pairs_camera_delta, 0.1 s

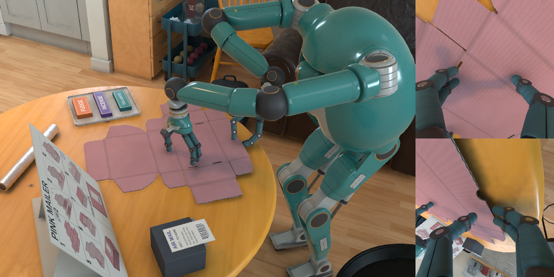R 111 1 1565, -47 88 12, 88 44 18, 27, tips 0 -22 145, 12 22 147, -12 23 147. L -84 49 1499, 4 84 54, -78 -32 54, 94, tips 0 57 145, 12 -54 147, -12 -54 147. Base. Camera 970, 4 -80 -60

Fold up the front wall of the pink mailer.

R: position x=-4 y=+0 z=-1 rotation rx=-1.0 ry=-7.7 rz=-1.6 grip=-3 thumb thumb_x=+0 thumb_y=-1 thumb_z=+0 index index_x=+0 index_y=+0 index_z=+0 middle middle_x=+0 middle_y=-7 middle_z=-3 | L: position x=+3 y=+12 z=+7 rotation rx=-1.8 ry=+1.4 rz=-2.2 grip=+1 thumb thumb_x=+0 thumb_y=+0 thumb_z=+1 index index_x=+0 index_y=+0 index_z=+0 middle middle_x=+0 middle_y=+0 middle_z=+0
